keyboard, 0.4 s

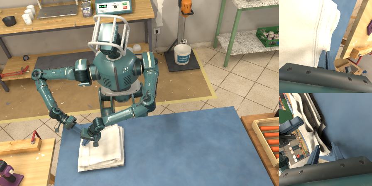R -451 1247 890, 76 57 -30, -54 82 20, 39. L -412 1214 775, -58 81 -6, -81 -58 -9, 3. Base. Camera 1289, -4 72 70, 100 6 0

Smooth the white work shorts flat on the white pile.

L> a5 f13 s1 z4
